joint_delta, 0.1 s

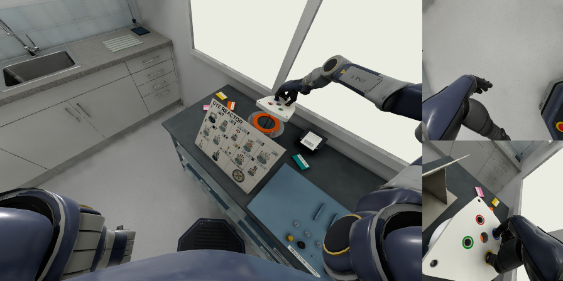R joints 44 98 -112 52 -47 49 130, 654 -319 1084, 2 -8 -100, 75 66 -4, 14, tips 14 31 123, 15 75 125, 6 43 66, -14 52 114, -21 40 53. L joints 96 17 -1 22 -6 -34 -33, 29 467 574, -38 -44 -81, -38 -73 57, 96, tips 15 12 123, 21 -106 124, 4 -106 125, -13 -107 122, -28 -104 102. Torso joints 700. Base. Camera 107 2 1549, 57 2 -82, 4 -100 0

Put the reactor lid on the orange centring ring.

R456471500438501503489487t507541477i510445471m500500500r497511507l500500500 L502501501497501502497500 B500500500
